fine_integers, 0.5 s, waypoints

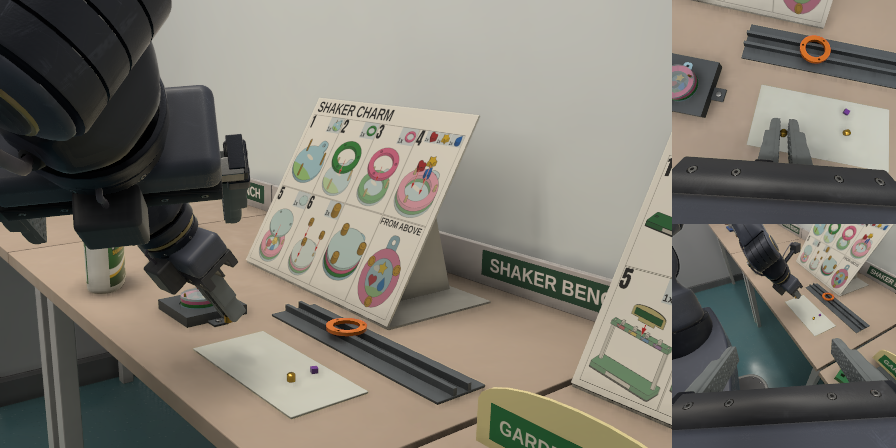R 279 -92 266, 25 82 -51, 96 -25 8, 110. L 440 259 65, 55 19 -81, 32 -95 0, 9. Camera 200 -570 370, 40 89 -23, 91 -41 1
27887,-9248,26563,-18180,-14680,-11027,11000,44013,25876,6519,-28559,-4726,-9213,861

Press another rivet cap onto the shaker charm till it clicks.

27884,-9219,26575,-18182,-14683,-11041,11000,43248,36101,6222,-28404,-5228,-9131,0
